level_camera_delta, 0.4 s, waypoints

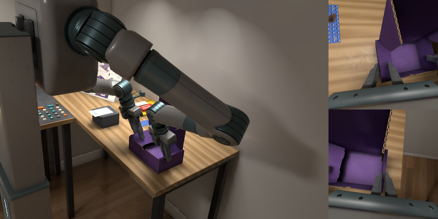R 85 701 1015, 26 94 21, 63 0 -77, 10. L -54 697 1180, 35 93 3, 62 -21 -76, 35. Base. Camera 766, 4 42 91, 100 -10 0

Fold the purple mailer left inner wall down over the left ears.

R500502499499500500497 L497506505521498513472 B500500500
